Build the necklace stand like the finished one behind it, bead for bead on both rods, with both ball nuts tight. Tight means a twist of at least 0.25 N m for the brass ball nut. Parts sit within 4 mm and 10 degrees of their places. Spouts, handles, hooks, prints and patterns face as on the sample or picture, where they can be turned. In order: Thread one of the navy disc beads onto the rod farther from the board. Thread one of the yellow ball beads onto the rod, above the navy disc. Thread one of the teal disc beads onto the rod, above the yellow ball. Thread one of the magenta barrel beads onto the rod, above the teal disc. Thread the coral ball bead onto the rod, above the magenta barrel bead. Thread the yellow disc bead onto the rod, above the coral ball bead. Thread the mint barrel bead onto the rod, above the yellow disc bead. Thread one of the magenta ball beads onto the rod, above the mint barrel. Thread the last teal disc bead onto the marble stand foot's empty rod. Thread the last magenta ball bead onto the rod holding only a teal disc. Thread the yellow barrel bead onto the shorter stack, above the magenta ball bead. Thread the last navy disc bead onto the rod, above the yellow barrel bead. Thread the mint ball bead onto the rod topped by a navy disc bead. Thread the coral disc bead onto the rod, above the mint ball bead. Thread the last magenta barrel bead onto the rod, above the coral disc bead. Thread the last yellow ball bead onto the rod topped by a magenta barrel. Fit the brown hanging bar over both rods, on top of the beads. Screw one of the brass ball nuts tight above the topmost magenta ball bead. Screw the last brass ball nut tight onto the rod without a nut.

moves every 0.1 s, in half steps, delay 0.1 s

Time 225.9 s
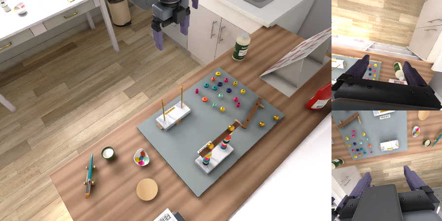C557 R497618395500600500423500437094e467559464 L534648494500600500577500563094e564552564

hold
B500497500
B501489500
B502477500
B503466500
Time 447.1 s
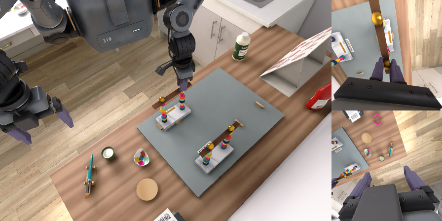C557 R419618315500600500409500459094e408559390 L505674391500600500482500598021e546571447

L503502499498606499500
L503502499498606499500
L503502499498606499500
L503502499498598499500e485486504
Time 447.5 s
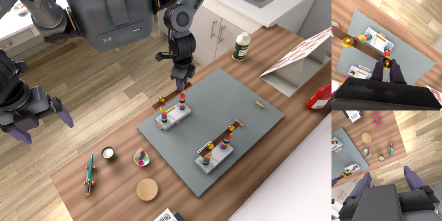C557 R419618315500600500409500459094e408559390 L506674391500600500558500581021e546570447

L501502498498562499500
L502502496498522499500
hold
hold
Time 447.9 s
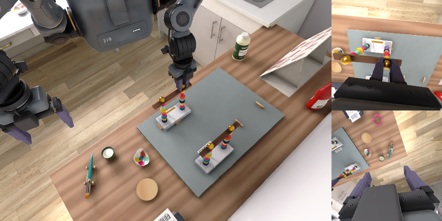C557 R419618315500600500409500459094e408559390 L506674391500600500584500555021e544568448

L501504498498500499510
hold
hold
hold
L500500500500494500500
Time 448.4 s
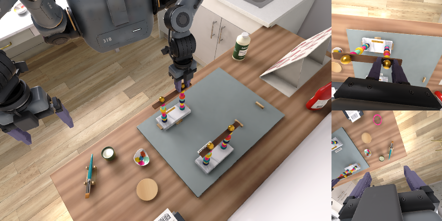C557 R419618315500600500409500459094e408559390 L506674391500600500584500555031e544569447

L500498500500454500500
L500498500500412500500
L500500500500394500500e512512497
L501500498500392500500
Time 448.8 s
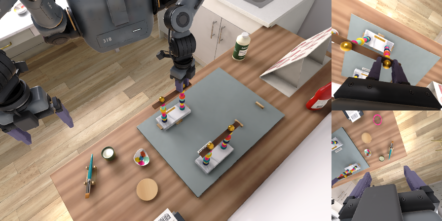C557 R419618315500600500409500459094e408559390 L506674391500600500552500585031e545570447

L501500498500392500500
L498502499500392500500
L499500502500390500500e511514496
L500500500500390500500
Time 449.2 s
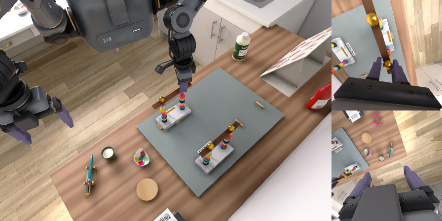C557 R419618315500600500409500459094e408559390 L506674391500600500472500596031e548574446

L500500500500390500500
L500502500500390500500e511514496
L500500500500392500500
L500500500500392500500
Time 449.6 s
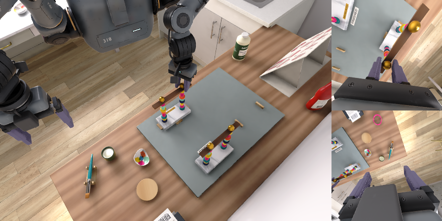C557 R419618315500600500409500459094e408559390 L506674391500600500410500544031e551577445

L500500500500390500500e508512497
L500500500500390500500
L500500500500392500500
L500500500500392500500e509514495
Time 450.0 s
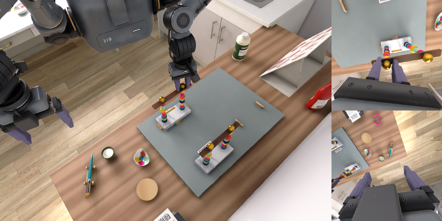C557 R419618315500600500409500459094e408559390 L506674391500600500407500463031e553580444

L500500500500390500500
L500500500500390500500e506512496
L500500500500390500500
L500500500500390500500e503506497
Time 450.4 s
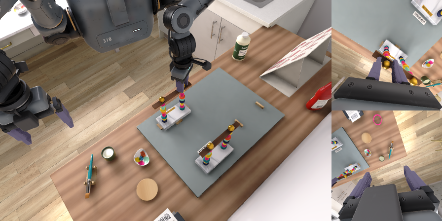C557 R419618315500600500409500459094e408559390 L506674391500600500465500406031e555583443

L500500500500392500500e495490502
L500500500499392502500e497492503
L500500500499390502500
L500502500502390501500e503506497
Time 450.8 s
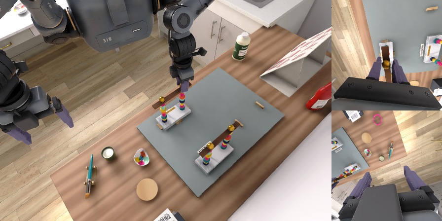C557 R419618315500600500409500459094e408559390 L506674391500600499545499411031e555583443

L500502500502390501500e493490501
L500500500500392500469
L500498500500392500500e503506499
L500500500500398500500
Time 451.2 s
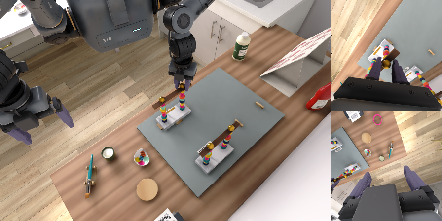C557 R419618315500600500409500459094e408559390 L506674391500600500596500474031e555584443

L500500500500436500500
L501500498
hold
L501500498500500500500
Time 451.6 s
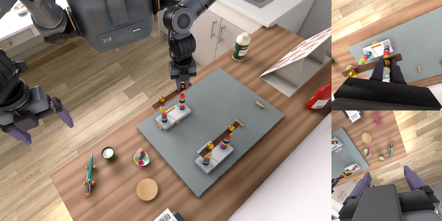C557 R419618315500600500409500459094e408559390 L506674391500600500599500512021e556585442

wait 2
L500500500500546500500e497490503
L500500500500592500500
L500500500500608500500e491486505
L500500500500608500500
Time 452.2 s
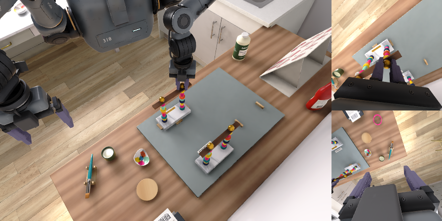C557 R419618315500600500409500459094e408559390 L506674391500600500598500478021e555584443

L500500500498608499500e491486505
L501500498498610499500
L503500499500610500500e489484504
L503500499498608499500
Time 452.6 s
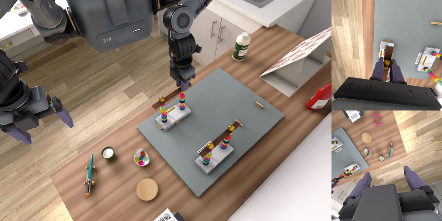C557 R419618315500600500409500459094e408559390 L505674391500600500550500413021e553581444

L501500498498608499500
L501500498498608499500e489484504
L501500498498608499500
L501500498498610499500e487482505
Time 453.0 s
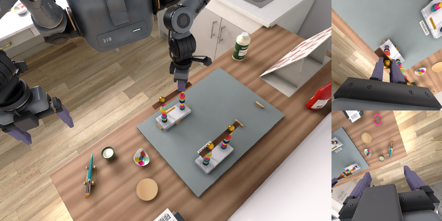C557 R419618315500600500409500459094e408559390 L506674391500600500470500405021e551578445

L502500496498610499500
L501500498498608499500
L501500498498608499500e487482505
L499500497498610499500
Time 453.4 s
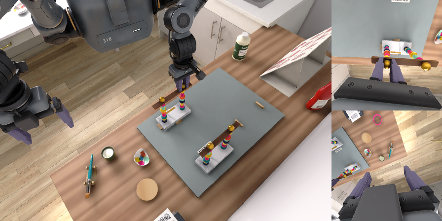C557 R419618315500600500409500459094e408559390 L506674391500600501409500458021e549575445

L499500497498610499500e484482506
L499500497498610499500
L500500496498610499500e500498500
L500500496498608499500
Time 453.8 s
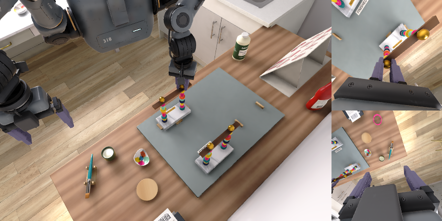C557 R419618315500600500409500459094e408560390 L506674391500600500408500539021e546571447

L500500496498608499500
L499500497497610501500e503504499
L499500497497610501500
L499500497500610500500
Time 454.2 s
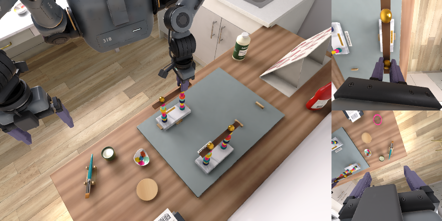C557 R419618315500600500409500459094e408559390 L506674391500600500466500594021e546571447

L499500497500608500500e500502500
L499500497500608500500
L499500497500610500500
L499500497500602500500
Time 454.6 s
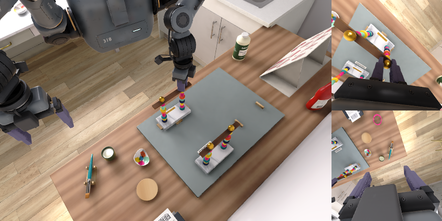C557 R419618315500600500409500459094e408560390 L506674391500600500546500589021e545571447

L499500497500564500500
hold
hold
hold
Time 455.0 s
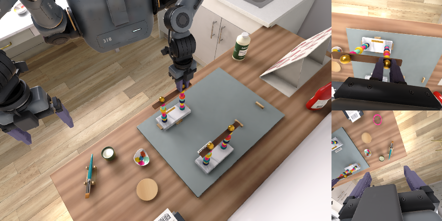C557 R419618315500600500409500459094e408559390 L506674391500600500583500556021e544569447

L498500499500500500510
hold
hold
hold
hold
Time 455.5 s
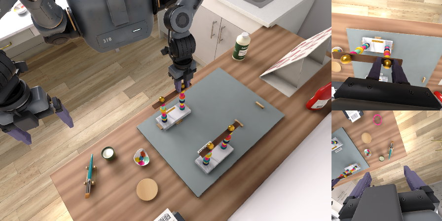C557 R419618315500600500409500459094e408560390 L506674390500600500583500556031e544569447

hold
L500500500500474500500
L500500500500430500500
L502500501500402500500
L500500500500394500500
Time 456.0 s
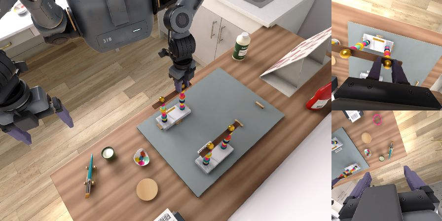C557 R419618315500600500409500459094e408559390 L506674391500600500567500575031e545570446

L500500500500390500500
L500500500500390500500e512512497
L500500500500392500500
L500500500500390500500
